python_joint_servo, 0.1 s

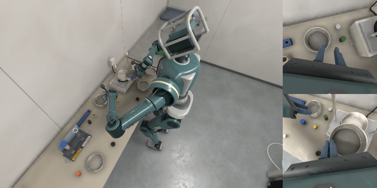R joints 60 29 -80 134 -144 87 62, 359 1 166, 46 34 -82, 58 -82 -2, 3. L joints 68 62 -93 115 -130 44 36, 479 207 88, 49 -29 -82, -51 -86 -1, 30. Torso joints 395. Base. Camera -27 731 1085, 22 -55 -81, -90 -43 4
right.servo_j([1.044, 0.509, -1.394, 2.339, -2.509, 1.513, 1.076])
right.gripper.move(0.003)
left.servo_j([1.179, 1.084, -1.621, 2.005, -2.275, 0.768, 0.629])
left.gripper.move(0.030)
torso.move(0.395)
base.move(0.000, 0.000, 0.000)

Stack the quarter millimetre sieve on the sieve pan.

right.servo_j([1.033, 0.542, -1.398, 2.311, -2.522, 1.461, 1.041])
right.gripper.move(0.000)
